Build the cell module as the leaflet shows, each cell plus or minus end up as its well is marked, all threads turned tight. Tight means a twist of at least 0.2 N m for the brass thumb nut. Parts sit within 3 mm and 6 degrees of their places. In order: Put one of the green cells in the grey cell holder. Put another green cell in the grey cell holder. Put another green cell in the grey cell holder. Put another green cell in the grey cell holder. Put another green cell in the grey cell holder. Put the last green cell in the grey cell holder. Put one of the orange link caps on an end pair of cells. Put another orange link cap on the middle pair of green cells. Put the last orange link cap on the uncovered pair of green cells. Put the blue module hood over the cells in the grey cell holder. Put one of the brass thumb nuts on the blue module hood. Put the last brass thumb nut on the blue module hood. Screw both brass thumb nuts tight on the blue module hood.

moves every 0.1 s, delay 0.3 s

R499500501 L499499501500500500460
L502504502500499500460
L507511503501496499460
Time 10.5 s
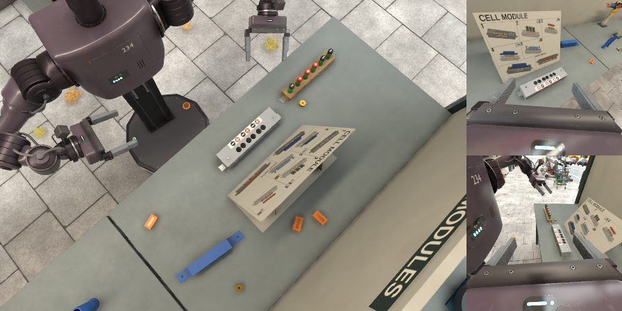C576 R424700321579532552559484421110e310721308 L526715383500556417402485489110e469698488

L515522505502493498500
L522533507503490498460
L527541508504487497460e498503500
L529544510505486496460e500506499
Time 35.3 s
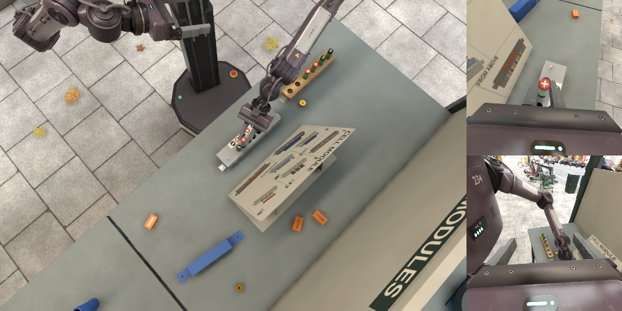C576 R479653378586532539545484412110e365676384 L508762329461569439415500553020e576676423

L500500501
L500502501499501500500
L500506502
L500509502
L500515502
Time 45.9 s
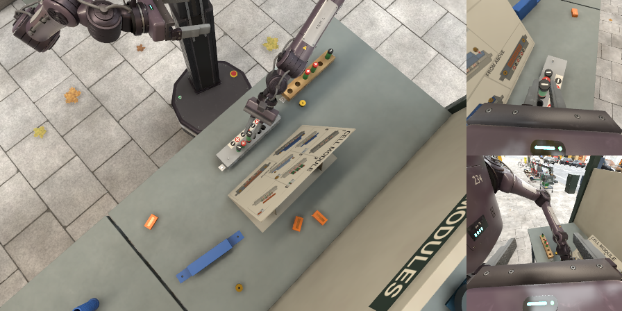C576 R478653378586532539545484412110e365676384 L513761334461569439416500554020e581676430

hold
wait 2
L501499502
L502499502
hold
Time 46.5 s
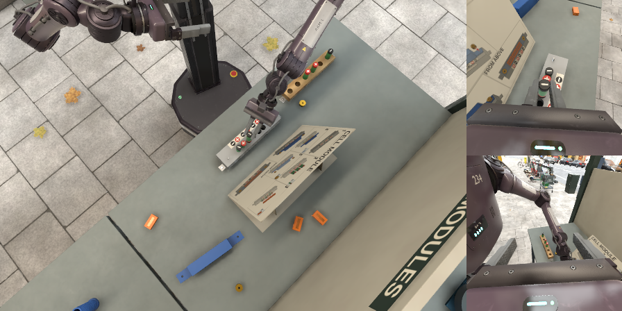C576 R478653378586532539545484412110e365676384 L513762334461569439416500554020e581676430

hold
hold
L500501502
L499503501
L499506501
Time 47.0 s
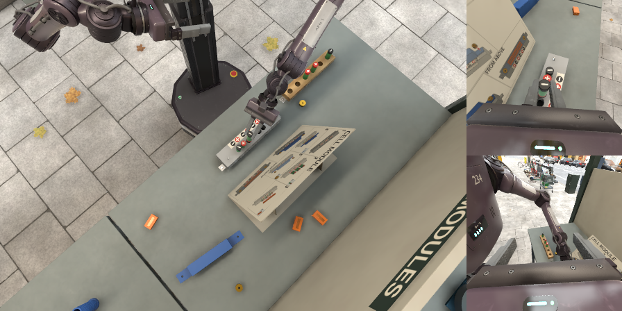C576 R479653378586532539545484412110e365676384 L514762335461569439416500554020e581676430

L500509501
L500515502
L500519502
L501518502499500500500
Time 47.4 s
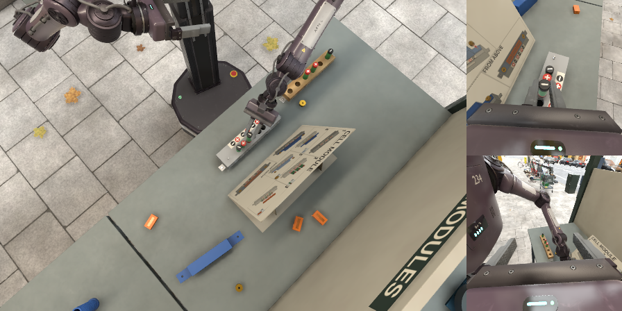C576 R479653378586532539545484412110e365676384 L513764335461569439416500554020e580677430

L501513501
L500507501
hold
hold
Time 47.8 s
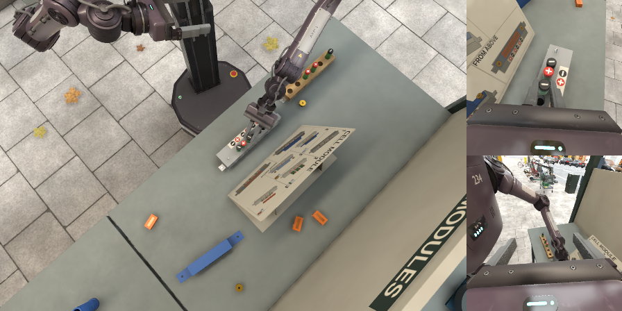C576 R479653378586532539545484412110e365676384 L514773335461568439416500554020e577681429

hold
L501501502501500500515
hold
hold
hold
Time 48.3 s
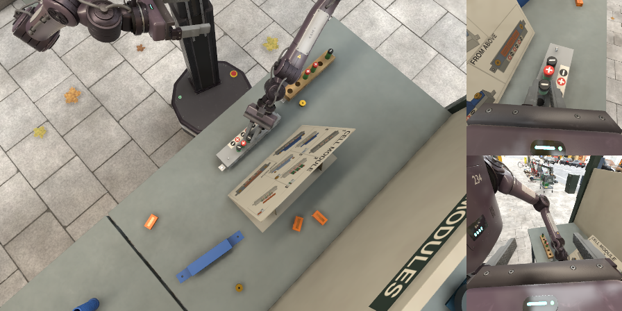C576 R478653378586532539545484412110e365676384 L513773335461568438416500554020e576682429

L500497501
L501489502
L502480504
L507472509499498500500
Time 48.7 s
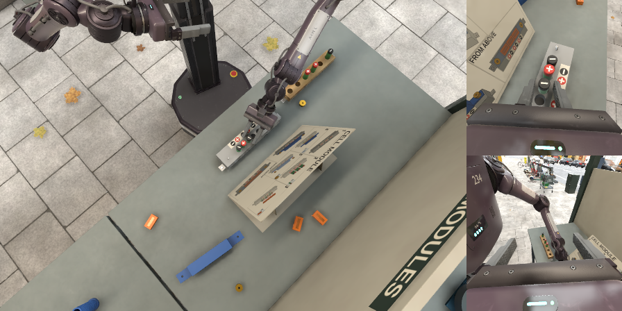C576 R479653378586532539545484412110e365676384 L514774335461569439416500554035e576682429

L512470516500496500500
L520477525500491500500
L527487533500487500500
L533496540500484500500
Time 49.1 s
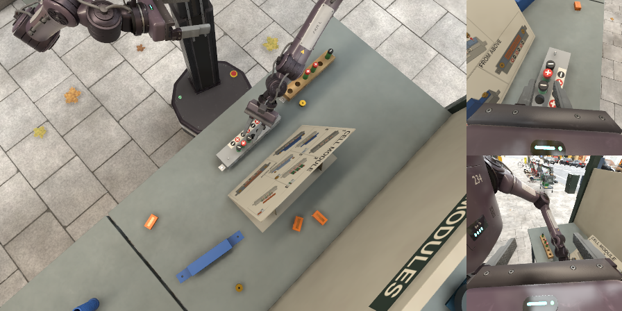C576 R478653378586532539545484412110e365676384 L515766336462568438415500553035e581678432

L535500542500483500500e515493539
L536502543500483500500e512492538
L536501542499482500500e509492538
L536501543500482500500
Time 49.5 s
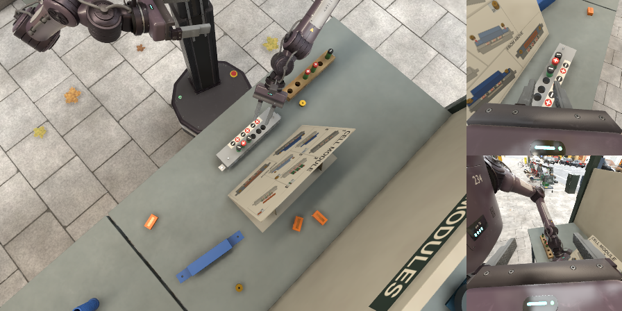C576 R479653378586532539545484412110e365676384 L524759347472569433408500539035e590674447

L536502543500482500500
L536502543500482500500
L535501544500482500500
L535501544500482500500
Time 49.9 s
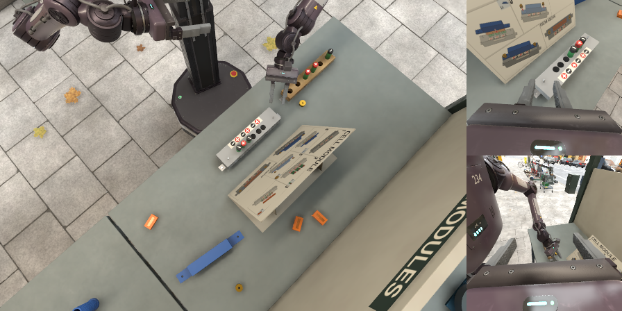C576 R479653378586532539545484412110e365676384 L542760369493569428400500510035e594670464

L536501543500482500500
L535501542500483499500
L531501540500484499500
L524501531499488500500
